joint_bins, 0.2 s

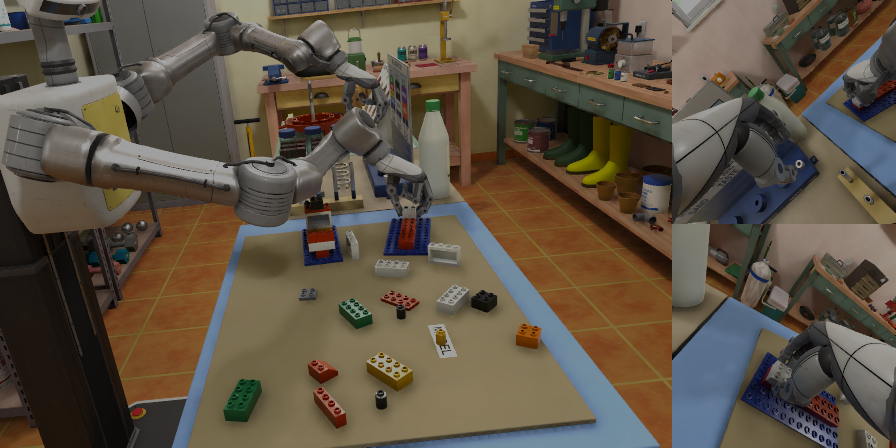R joints 71 18 -67 79 34 -86 85, 754 38 50, 1 1 -100, 98 -21 1, 25, tips 15 30 134, 26 72 135, 6 71 135, -11 47 60. L joints 96 77 -92 114 74 -53 55, 683 273 229, 0 0 -100, -98 21 0, 44, tips 14 -21 134, 26 -81 135, 7 -81 135, -11 -44 71. Torso joints 678. Base. Camera 576 -1170 520, 0 93 -37, 99 -4 -9

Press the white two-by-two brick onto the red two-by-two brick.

128 128 129 128 128 127 128 26 128 128 128 128 128 128 128 128 128 128 128 128 128 128 128 128 128 128 128 108 128 128 128 128 128 128 128 128 128 128 128 128 128 128 128 128
